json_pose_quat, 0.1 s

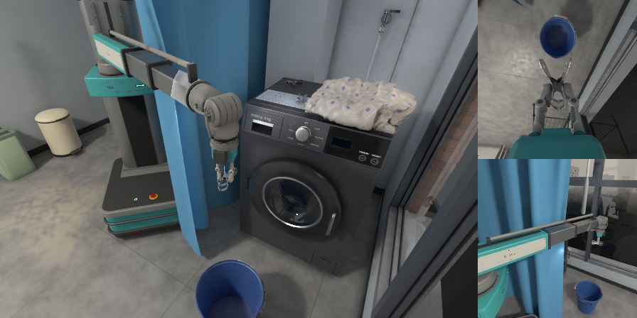R 837 360 859, 0 0 -100, 50 87 0, 17. Camera 1363 263 1292, -79 20 -57, 24 97 1
{"arm": {"position": [0.837, 0.360, 0.859], "rotation": [0.002, 0.259, 0.966, -0.001], "gripper": 0.017}}

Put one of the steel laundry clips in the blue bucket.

{"arm": {"position": [0.838, 0.360, 0.831], "gripper": 0.014}}
